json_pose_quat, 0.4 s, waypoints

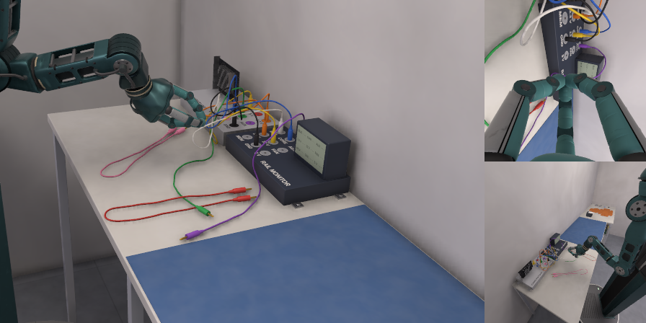R 361 -211 128, 75 -43 -50, 14 -65 75, 0, tips 0 -8 153, 6 4 153, -7 4 153. Base. Camera -589 -1072 677, 71 54 -45, 63 -77 6
{"arm": {"position": [0.361, -0.211, 0.128], "rotation": [0.352, 0.837, 0.229, 0.352], "gripper": 0.000, "thumb": [0.000, -0.008, 0.153], "index": [0.006, 0.004, 0.153], "middle": [-0.007, 0.004, 0.153]}, "base": [0.000, 0.000, 0.000]}

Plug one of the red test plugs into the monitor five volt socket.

{"arm": {"position": [0.328, -0.288, 0.085], "rotation": [0.237, 0.920, -0.037, 0.311], "thumb": [0.000, -0.004, 0.151], "index": [0.000, 0.000, 0.150], "middle": [-0.001, 0.001, 0.150]}}
